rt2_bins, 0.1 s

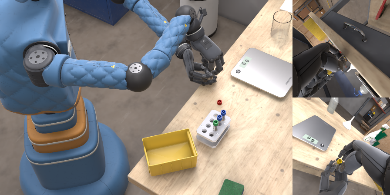R 648 -234 84, 0 0 -100, 59 -81 0, 27, tips 17 25 124, 25 68 125, 6 69 125, -13 40 66. L 660 -235 28, 87 -48 -7, 49 85 21, 0, tips 26 -48 120, 25 -60 123, 6 -33 82, -13 -49 118. Camera 314 -1375 1409, 5 62 -78, 98 -17 -7

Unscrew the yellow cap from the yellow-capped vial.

0 128 128 129 128 128 128 184 128 128 128 128 128 128 128 128 128 128 128 128 128 128 128 128 128 128 254 128 128 128 128 128 128 128 128 128 128 128 128
